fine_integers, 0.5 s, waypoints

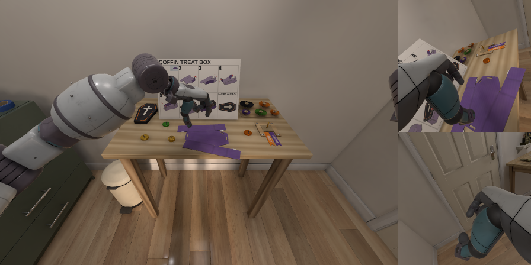R 525 -549 234, 61 -48 -63, -62 -79 0, 27, tips 24 25 133, 25 91 135, 8 54 93. L 737 -1 116, 12 -12 -99, -59 79 -17, 46, tips 20 -13 152, 22 -103 153, 8 -54 93. Base. Head 0 40. Camera 256 0 444, 77 0 -64, 0 -100 0
52508,-54905,23378,24689,-8529,11674,2693,2413,2532,13304,2482,9103,13482,840,5426,9334,73650,-93,11554,-9594,29020,-2387,4579,1996,-1264,15226,2162,-10319,15334,842,-5445,9340,0,0,0,-49,6991

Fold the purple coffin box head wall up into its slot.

52482,-54909,23363,24700,-8535,11675,2758,2449,2486,13298,2474,9136,13492,841,5474,9323,76766,50,9040,-5098,29295,324,4601,1983,-1272,15205,2167,-10300,15298,868,-5421,9272,-2,12,0,-69,6989
